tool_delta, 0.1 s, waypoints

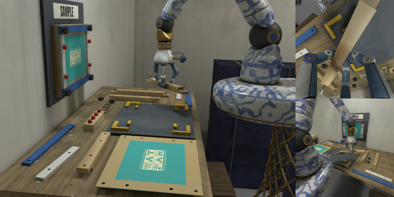R 75 268 1204, 2 100 1, -91 2 -41, 21, tips 0 -35 147, 11 6 144, -3 6 146. Base. Camera 384, 1 27 96, 100 -3 0

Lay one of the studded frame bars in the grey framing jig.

R571508509501501528485t500511497i500497499m502488495 B501500501
